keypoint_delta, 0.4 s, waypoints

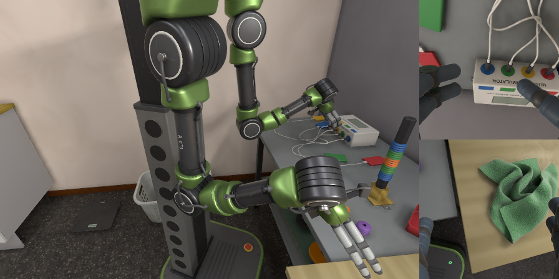R 293 467 318, 51 84 -20, -5 -20 -98, 126, tips 0 -75 146, 12 74 147, -12 74 147. L 569 505 973, 49 87 3, -7 0 100, 60, tips 0 39 138, 12 -38 139, -12 -38 139. Base. Camera 639, -3 50 86, 100 5 0

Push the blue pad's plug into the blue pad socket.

R501500500 L497500500503499496503499505t500500500i500500500m500500500 B500500500
